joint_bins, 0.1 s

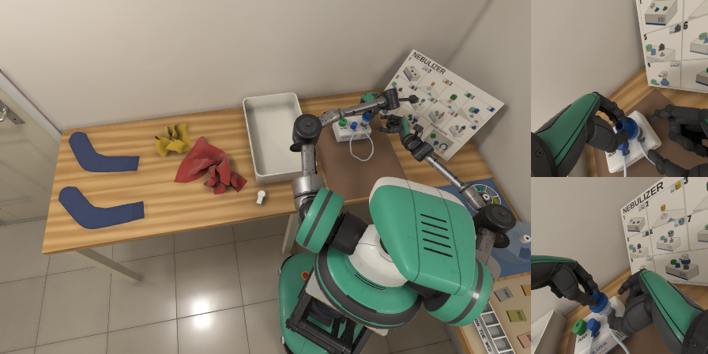R joints 90 19 -93 75 44 -12 117, 648 152 984, 3 93 -37, 100 -3 0, 27, tips 15 18 124, 15 76 125, 6 44 74, -10 40 67, -21 39 60. L joints 108 36 -93 80 61 -86 78, 653 213 1009, -1 1 -100, -83 -56 0, 13, tips 16 -31 124, 24 -59 126, 6 -59 125, -10 -40 60, -21 -40 55. Torso joints 220. Base. Camera -311 203 1997, 42 22 -88, 48 -88 1

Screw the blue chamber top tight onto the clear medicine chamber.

128 128 128 128 128 128 128 73 128 128 128 128 128 128 128 128 128 128 128 128 128 128 128 124 138 134 131 139 148 87 0 128 128 128 128 128 128 128 128 128 128 128 127 128 128 127 128 128 128 128
